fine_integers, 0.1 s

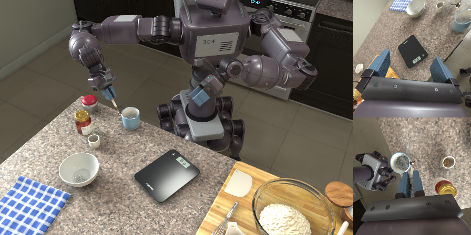R 388 -512 1099, 36 33 -87, 61 -79 -5, 9. L 571 -195 1191, 25 -80 -55, -84 10 -54, 94. Camera 1520 -473 2044, -70 15 -70, 20 98 1
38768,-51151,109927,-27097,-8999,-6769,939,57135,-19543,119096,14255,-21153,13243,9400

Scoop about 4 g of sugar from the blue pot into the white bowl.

35936,-48653,110153,-27302,-9646,-6597,0,57186,-19548,119115,14263,-21155,13249,9400
